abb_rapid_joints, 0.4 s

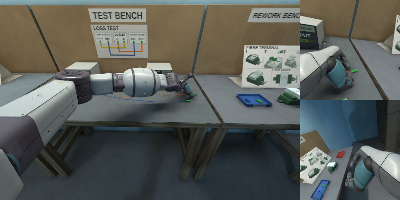R joints 148 78 -98 125 -133 75 -47, 759 -402 283, 70 33 -64, 42 -91 0, 9, tips 24 37 133, 26 79 135, 9 54 92. L joints 115 42 -90 84 -136 38 -72, 998 136 2, 32 -61 -72, -88 -47 1, 2, tips 24 -42 132, 27 -75 135, 9 -54 92. Torso joints 280. Base. Camera 255 43 446, 71 40 -58, 49 -87 0
T_ROB_R: MoveAbsJ [148.4,78.2,-97.6,125.2,-133.1,75.2,-46.6], vmax, fine, tool0;
T_ROB_R: g_MoveTo 9.0;
T_ROB_R: Set_thumb [23.8,37.2,133.5];
T_ROB_R: Set_index [26.3,79.1,135.1];
T_ROB_R: Set_middle [8.5,54.0,92.5];
T_ROB_L: MoveAbsJ [115.3,41.6,-90.0,84.1,-136.1,37.8,-72.0], vmax, fine, tool0;
T_ROB_L: g_MoveTo 2.5;
T_ROB_L: Set_thumb [24.3,-41.7,132.3];
T_ROB_L: Set_index [26.6,-74.9,134.6];
T_ROB_L: Set_middle [8.7,-54.3,92.1];
Set_torso [280.5];
Set_base [0.0,0.0,0.0];

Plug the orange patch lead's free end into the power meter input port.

T_ROB_R: MoveAbsJ [148.4,78.2,-97.6,125.1,-133.1,75.2,-46.6], vmax, fine, tool0;
T_ROB_R: g_MoveTo 9.2;
T_ROB_R: Set_thumb [23.9,36.8,133.5];
T_ROB_R: Set_middle [8.5,53.8,92.1];
T_ROB_L: MoveAbsJ [114.9,41.4,-90.0,83.5,-136.4,37.4,-72.0], vmax, fine, tool0;
T_ROB_L: g_MoveTo 5.1;
T_ROB_L: Set_thumb [23.2,-39.9,134.3];
T_ROB_L: Set_index [26.8,-75.8,135.2];
T_ROB_L: Set_middle [8.7,-54.9,92.7];
Set_base [-0.1,0.2,0.0];
